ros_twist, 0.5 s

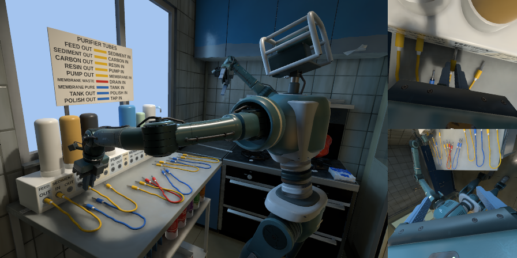R 451 -70 437, -32 65 -69, 35 -60 -72, 110. L 461 638 50, 29 13 -95, 41 -91 0, 12. Base. Camera -293 778 431, 74 -64 -22, -65 -76 4

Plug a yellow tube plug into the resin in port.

right_twist: {linear: {x: 0.000, y: 0.000, z: 0.000}, angular: {x: 0.00, y: 0.00, z: 0.00}}
right_gripper: {position: 0.110}
left_twist: {linear: {x: 0.074, y: 0.034, z: 0.005}, angular: {x: 0.04, y: -0.06, z: 0.02}}
left_gripper: {position: 0.000}
cmd_vel: {linear: {x: -0.001, y: -0.001}, angular: {z: 0.002}}
